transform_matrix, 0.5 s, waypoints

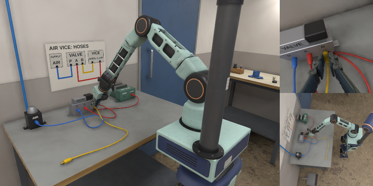R 740 42 56, 63 1 -78, 0 -100 0, 15. Base. Camera -303 623 540, 69 -65 -32, -68 -73 1
matrix: 0.776 0.004 0.631 0.740 0.001 -1.000 0.005 0.042 0.631 -0.004 -0.776 0.056; gripper: 0.015
base: 0.000 0.000 0.000

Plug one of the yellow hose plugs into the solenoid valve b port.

matrix: 0.774 0.005 0.633 0.757 0.002 -1.000 0.005 0.042 0.633 -0.002 -0.774 0.054; gripper: 0.000
